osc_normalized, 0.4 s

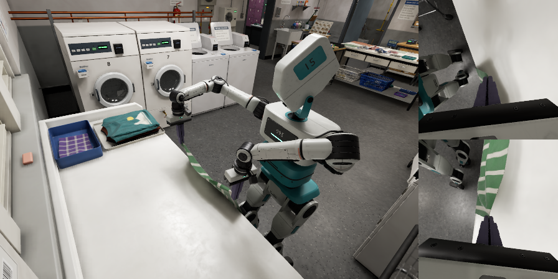R 497 -364 1006, -2 14 -99, 99 13 0, 2. L 426 87 984, 1 -7 -100, 100 0 1, 3. Base. Camera 867 590 1731, -41 -71 -57, -88 46 6

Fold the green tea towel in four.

[0.294, 0.027, -0.130, 0.006, -0.021, -0.001, 1.00, 0.277, 0.029, -0.128, 0.003, -0.030, -0.001, 0.97, 0.000, 0.000, 0.000]
